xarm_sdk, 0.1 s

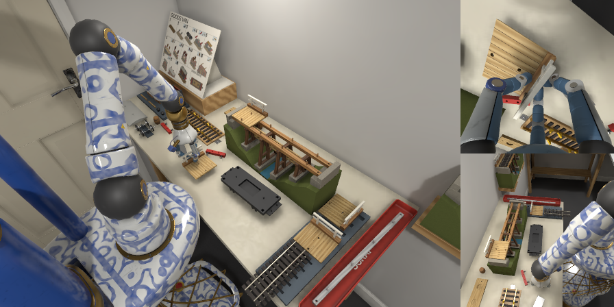R 388 185 42, -2 -12 -99, 18 98 -12, 12, tips 0 -18 147, 9 8 144, -9 8 144. Base. Camera -23 -452 778, 49 51 -71, 64 -76 -10
arm.set_servo_cartesian([387.7, 185.4, 41.8, -173.1, 0.1, 169.6])
arm.set_gripper_position(71)
arm.move_thumb(0.0, -17.7, 146.6)
arm.move_index(9.2, 7.7, 143.9)
arm.move_middle(-9.4, 7.7, 143.6)
base.move(0.0, 0.0, 0.0)

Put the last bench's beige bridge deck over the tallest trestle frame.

arm.set_servo_cartesian([391.5, 160.0, 74.9, -173.1, 0.1, 163.8])
arm.set_gripper_position(0)
arm.move_thumb(0.0, -6.7, 142.5)
arm.move_index(4.1, 2.8, 140.9)
arm.move_middle(-4.4, 2.8, 140.6)
base.move(-0.2, -0.1, 0.0)
